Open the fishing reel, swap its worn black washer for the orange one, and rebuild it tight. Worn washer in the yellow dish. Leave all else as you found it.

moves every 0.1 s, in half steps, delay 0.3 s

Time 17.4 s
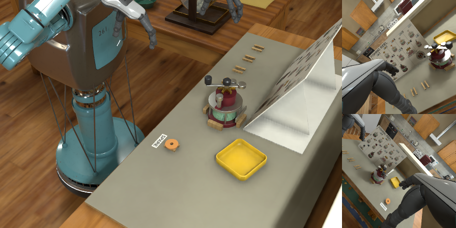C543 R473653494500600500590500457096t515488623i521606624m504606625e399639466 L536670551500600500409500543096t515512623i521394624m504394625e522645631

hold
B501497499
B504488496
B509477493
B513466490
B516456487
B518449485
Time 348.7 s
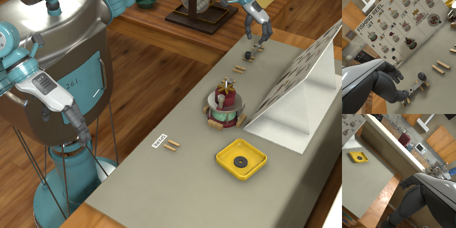C543 R442653408500600500584500445096t515488623i521606624m504606625e363643397 L574714579500600500417500555031t515476624i524430625m506430625e492666629

hold
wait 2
L500514498500496500500t500495500i500505500m500505500
L500528498500494500500
L500540498t500495500i500505500m500505500
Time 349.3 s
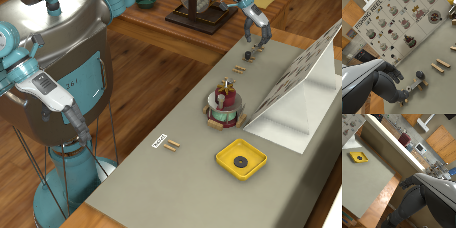C543 R442653408500600500584500445096t515488623i521606624m504606625e363643397 L573714579500600500416500554031t515476624i524430625m506430625e491666629

L500544500500498500500t500495500i500505500m500505500
L500534500i500505500m500505500
L500520500t500496500i500505500m500505500
Lt499500500i500505500m500505500
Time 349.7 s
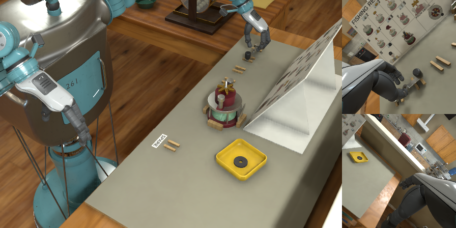C543 R442653408500600500584500445096t515488623i521606624m504606625e363643397 L573722579500600500415500552019t516470624i524436625m506436625e492666628

Li500505500m500502500
Lt500497499i500501499
Lt501492498i499501499m500501499
Lt501490498m500502499
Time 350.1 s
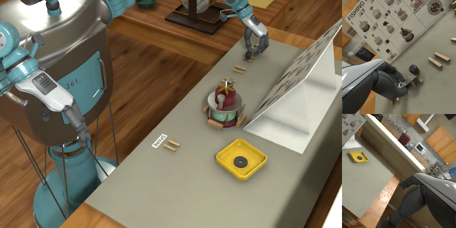C543 R442653408500600500584500445096t515488623i521606624m504606625e363643397 L573724579500600500414500552013t515469625i524441626m506441626e492666628

Lt501492498i499502500
Li500503499
Lt500494498m500504498
hold
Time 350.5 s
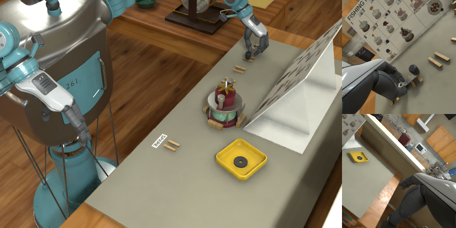C543 R442653408500600500584500445096t515488623i521606624m504606625e363643397 L573724579500600500414500552011t516467624i523440626m506440626e492666628

L500496500
L500490500
L500482500
L500476500
L500458500
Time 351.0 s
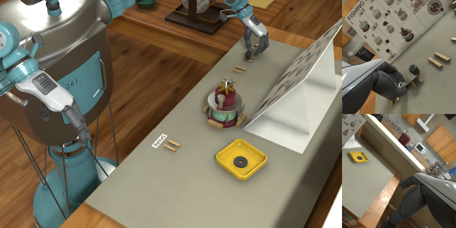C543 R442653408500600500584500445096t515488623i521606624m504606625e363643397 L573724579500600500414500552011t516467624i524441625m507441625e492666628

L498436498
L495414489500506500500
L492402481500512500500
L487402464500520500500
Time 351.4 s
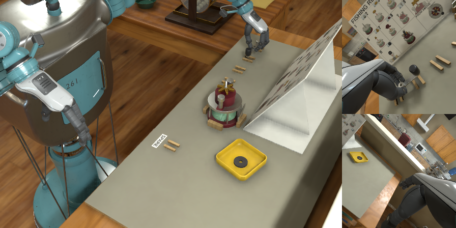C543 R442653408500600500584500445096t515488623i521606624m504606625e363643397 L573717579500600500414500552011t516467624i524441625m507441625e491666629

L478410449500526500500
L471426432500528500500
L466440419500528500500
L463458411500526500500
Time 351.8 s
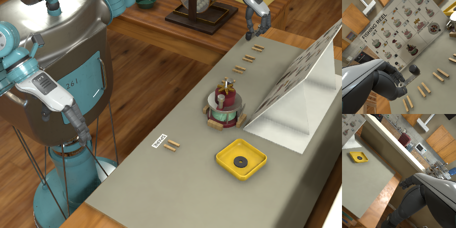C543 R442653408500600500584500445096t515488623i521606624m504606625e363643397 L571697573500600500421500561011t516467624i524441625m507441625e494663626

Re502500500 L460472404500526502500e526476471
L458486402500528502500
L458492402500528500500
L458500402498526500500
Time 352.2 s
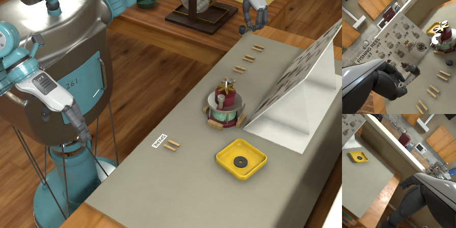C543 R442653408500600500584500445096t515488623i521606624m504606625e364643397 L564686556500600500434500575011t516467624i524441625m507441625e500659621

L458500402498526500500
L458500402500528500500
L457500400500528500500e531480446
L459498400498528500500e532478440
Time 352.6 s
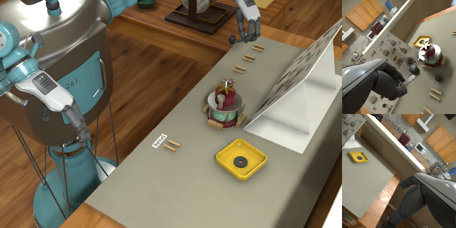C543 R442653408500600500584500445096t515488623i521606624m504606625e364643397 L555684535500600500450500587011t516467624i524441625m507441625e506655612

L458498402498528502500e529480435
L458500402500526502500
L460500404500526500500
L467510425498522500500
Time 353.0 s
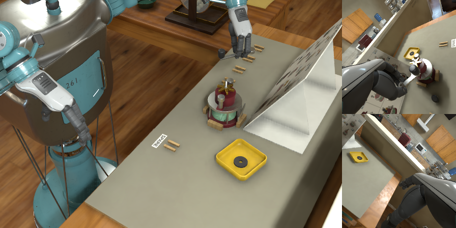C543 R441653408500600500584500445096t515488623i521606624m504606625e364643397 L546684514500600500469500595011t516467624i524441625m507441625e513651599

L478518451498516500500
L491512477
L497504492
hold
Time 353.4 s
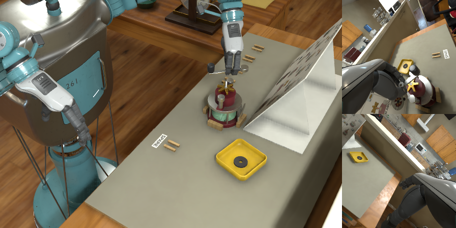C543 R442653408500600500584500445096t515488623i521606624m504606625e364643397 L539686496499600500486500599011t516467624i524441625m507441625e517651587

hold
hold
hold
hold
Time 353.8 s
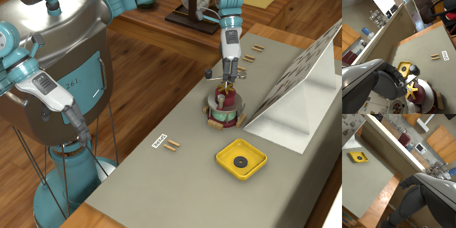C543 R442653408500600500584500445096t515488623i521606624m504606625e364643397 L538687494500600500488500599011t516467624i524441625m507441625e518651586

L500502502500502500500
L499506504500504500500
L500508502500504500500
L500510502
L500512500
L500512500t501493499
L500510500
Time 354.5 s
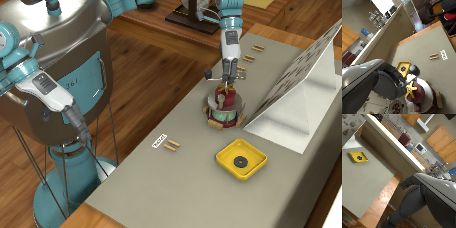C543 R442653408500600500584500445096t515488623i521606624m504606625e364643397 L538688494500600500490500600011t516467624i524441625m507441625e518652586

L500510500
L500510500
L500510500
L500512500e500496498
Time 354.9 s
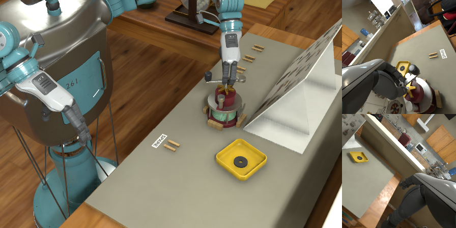C543 R442653408500600500584500445096t515488623i521606624m504606625e364643397 L538691494500600500490500600011t516467625i524441625m507441625e518653587

L500512500
L500510500
L500510502
L500508500
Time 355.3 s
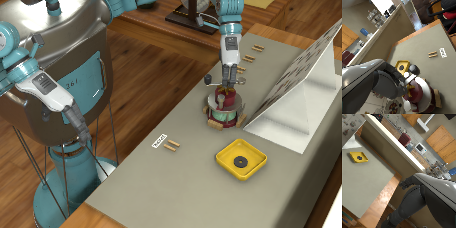C543 R442653408500600500584500445096t515488623i521606624m504606625e364644397 L538693494500600500490500600011t516467625i524441625m507441625e518653587

L500504500
hold
hold
Lt500497499i500502500m500502500
